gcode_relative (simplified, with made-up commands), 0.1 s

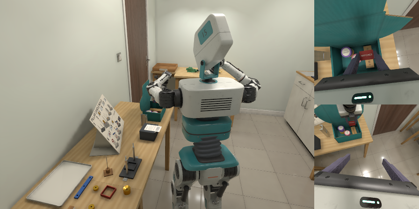R 513 -111 293, 40 40 -82, 71 -71 0, 128. L 647 240 126, 13 38 -91, 93 -36 -2, 52. Base. Camera -926 415 810, 90 -11 -42, -12 -99 -1

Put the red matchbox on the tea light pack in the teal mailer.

T2 G91 G1 X0.3 Y-0.5 Z-0.3 A0.0 B0.0 C0.0 S47.6
